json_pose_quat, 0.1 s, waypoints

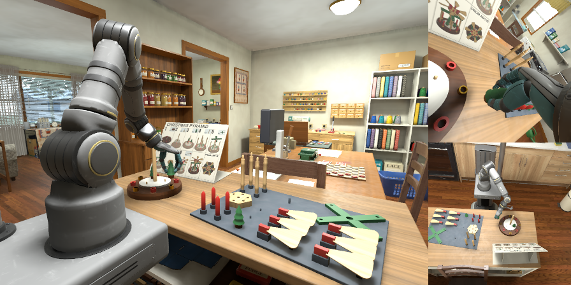R 438 151 958, 1 -5 -100, 75 -66 4, 19, tips 13 21 104, 20 53 106, 5 54 105. Base. Camera -141 -425 1190, 82 54 -16, 55 -83 0
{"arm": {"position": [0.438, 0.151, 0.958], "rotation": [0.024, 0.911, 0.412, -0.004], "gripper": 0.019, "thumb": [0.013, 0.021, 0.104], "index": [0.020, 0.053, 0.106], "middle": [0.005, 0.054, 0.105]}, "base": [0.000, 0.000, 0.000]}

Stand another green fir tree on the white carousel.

{"arm": {"position": [0.433, 0.234, 0.951], "rotation": [0.028, 0.957, 0.289, -0.012], "gripper": 0.005, "thumb": [0.013, 0.027, 0.103], "index": [0.019, 0.049, 0.104], "middle": [0.005, 0.051, 0.104]}, "base": [0.000, 0.000, -0.001]}
